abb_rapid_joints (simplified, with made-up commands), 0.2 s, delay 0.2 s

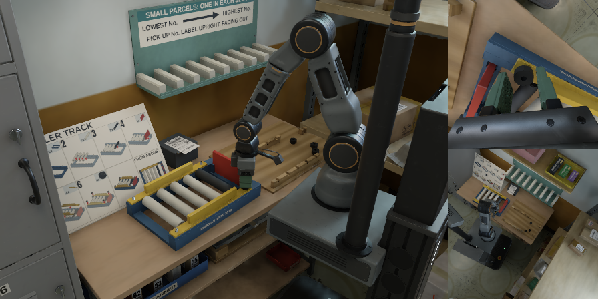R joints -14 17 140 0 23 160, 344 72 91, 0 0 -100, -57 82 0, 37. Torso joints 484. Base. Camera -284 970 852, 54 -67 -51, -78 -63 1
MoveAbsJ [-14.2,17.4,139.7,-0.1,22.8,159.6], v10, fine, tool0;
g_MoveTo 37.3;
Set_torso [483.8];
Set_base [0.0,0.0,0.0];

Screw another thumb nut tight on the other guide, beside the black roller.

MoveAbsJ [-1.6,9.3,138.9,0.1,31.7,121.5], v300, fine, tool0;
g_MoveTo 40.3;
Set_base [0.1,0.0,0.0];
